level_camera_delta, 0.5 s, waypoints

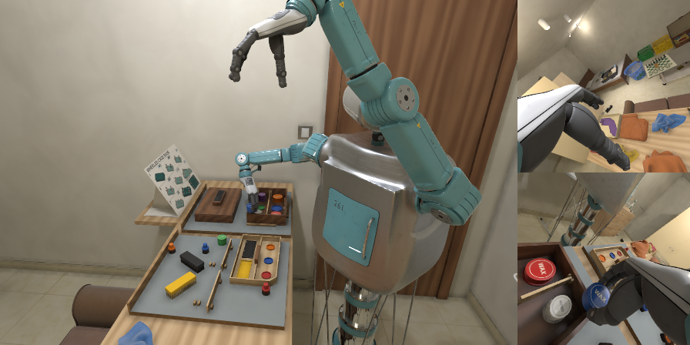R -39 729 1321, -1 100 -1, 29 0 -96, 47, tips 15 15 124, 24 77 126, 6 76 125. L 2 72 662, -17 98 -10, 83 20 52, 96, tips 15 12 123, 21 -106 124, 4 -106 125. Base. Camera 847, 0 39 92, 100 1 0

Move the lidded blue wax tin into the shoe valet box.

R626501629501516500485t501518497i499490499m500491498 L500500500500500500500 B500500500
